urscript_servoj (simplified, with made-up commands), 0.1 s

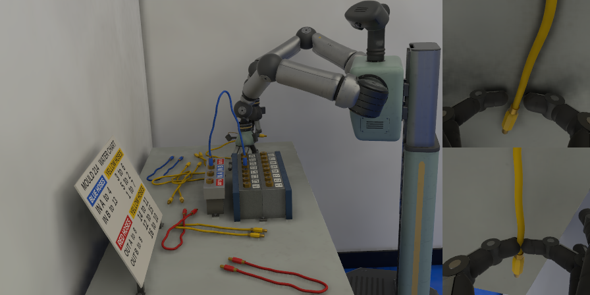R joints 120 31 -132 95 -62 22 -158, 571 -237 54, 0 -1 -100, 63 -78 1, 0, tips 0 -5 130, 23 78 145, 0 13 129, -23 77 145. L joints 109 -6 -128 77 -60 32 -118, 545 -10 -1, -9 8 -99, -34 -94 -5, 15, tips 0 17 127, 23 -102 129, 0 -16 130, -23 -101 131. Torso joints 621. Base. Camera 43 2005 726, 28 -91 -30, -96 -28 -5
right: servoj([2.0885, 0.5407, -2.3099, 1.6659, -1.0869, 0.3841, -2.7635])
right: rq_move(255)
right: set_thumb([0.000, -0.005, 0.130])
right: set_index([0.023, 0.078, 0.145])
right: set_middle([0.000, 0.013, 0.129])
right: set_ring([-0.023, 0.077, 0.145])
left: servoj([1.9101, -0.0998, -2.2411, 1.3358, -1.0501, 0.5553, -2.0589])
left: rq_move(224)
left: set_thumb([0.000, 0.017, 0.127])
left: set_index([0.023, -0.102, 0.129])
left: set_middle([0.000, -0.016, 0.130])
left: set_ring([-0.023, -0.101, 0.131])
set_torso([0.621])
set_base([0.000, 0.000, 0.0000])

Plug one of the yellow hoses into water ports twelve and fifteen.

right: servoj([2.0868, 0.5385, -2.3105, 1.6613, -1.0868, 0.3864, -2.7656])
right: set_thumb([0.000, 0.005, 0.124])
right: set_index([0.023, 0.077, 0.145])
right: set_middle([0.000, 0.001, 0.124])
left: servoj([1.8980, -0.0994, -2.2403, 1.3308, -1.0542, 0.5449, -2.0626])
left: rq_move(225)
left: set_thumb([0.000, 0.016, 0.129])
left: set_index([0.023, -0.103, 0.129])
left: set_middle([0.000, -0.015, 0.131])
left: set_ring([-0.023, -0.103, 0.129])
set_base([0.000, 0.000, -0.0004])
